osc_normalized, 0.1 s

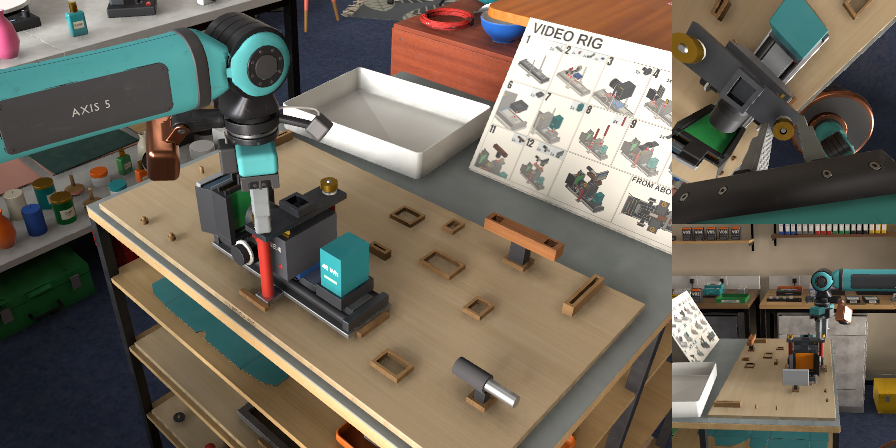R 466 -190 161, 1 0 -100, -78 -63 0, 33. Base. Camera -151 -637 665, 73 39 -57, 47 -88 -1

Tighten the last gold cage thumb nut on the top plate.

[0.000, 0.000, 0.000, 0.005, -0.003, -0.006, 1.00, 0.000, 0.000, 0.000]
